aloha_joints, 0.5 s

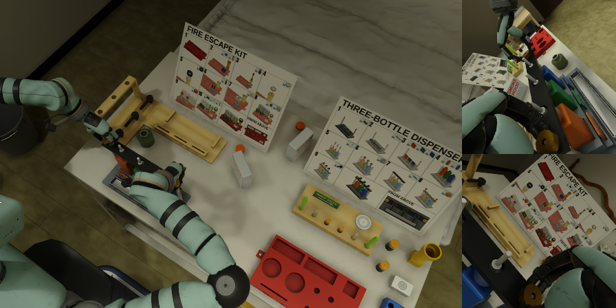R joints 95 67 -68 125 93 -97 108, 507 -132 183, 0 0 -100, 100 8 0, 22, tips 13 20 104, 21 55 105, 5 55 106. L joints 104 73 -84 108 133 -56 -11, 504 122 183, 1 0 -100, -24 97 0, 23, tips 13 -19 104, 20 -55 105, 6 -55 105. Torso joints 171. Base. Camera 237 -497 1192, 38 25 -89, 54 -84 0
[1.818, 1.275, -1.465, 1.891, 2.318, -0.983, -0.193, 0.29, 0.013, -0.019, 0.104, 0.020, -0.055, 0.105, 0.006, -0.055, 0.105, 1.659, 1.171, -1.179, 2.184, 1.619, -1.694, 1.877, 0.27, 0.013, 0.020, 0.104, 0.021, 0.055, 0.105, 0.005, 0.055, 0.106, 0.171, 0.000, 0.000, 0.000]

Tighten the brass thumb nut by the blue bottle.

[1.762, 1.227, -1.394, 1.799, 2.487, -1.134, -0.422, 0.07, 0.015, -0.036, 0.099, 0.019, -0.046, 0.103, 0.005, -0.046, 0.102, 1.745, 1.123, -1.267, 2.177, 1.685, -1.847, 2.176, 0.04, 0.015, 0.043, 0.097, 0.019, 0.042, 0.101, 0.004, 0.046, 0.101, 0.171, 0.000, 0.000, 0.000]
